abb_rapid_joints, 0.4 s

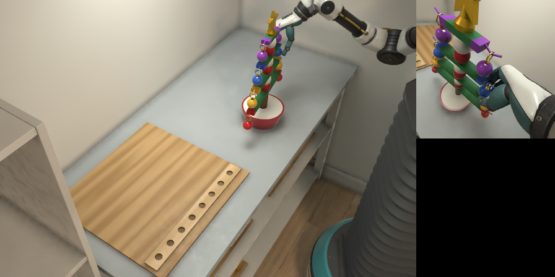R joints 22 32 107 44 -83 18, 530 -318 245, 4 29 -96, 100 0 4, 28, tips 15 26 124, 21 69 125, 4 69 125, -13 64 122, -28 66 109. Torso joints 392. Base. Camera 552 979 1074, 12 -70 -70, -99 -17 0
MoveAbsJ [21.9,32.4,107.2,43.7,-83.3,18.1], vmax, fine, tool0;
g_MoveTo 28.2;
Set_thumb [15.3,25.6,123.9];
Set_index [21.2,68.6,125.1];
Set_middle [3.9,68.8,124.8];
Set_ring [-12.5,63.7,121.8];
Set_little [-27.7,65.8,108.9];
Set_torso [392.5];
Set_base [0.0,0.0,0.0];

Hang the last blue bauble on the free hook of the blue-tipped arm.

g_MoveTo 52.9;
Set_thumb [15.0,8.8,124.0];
Set_index [21.4,84.7,125.2];
Set_middle [3.9,84.5,124.9];
Set_ring [-12.6,84.3,121.8];
Set_little [-27.7,85.9,108.9];
Set_base [0.1,0.2,0.0];
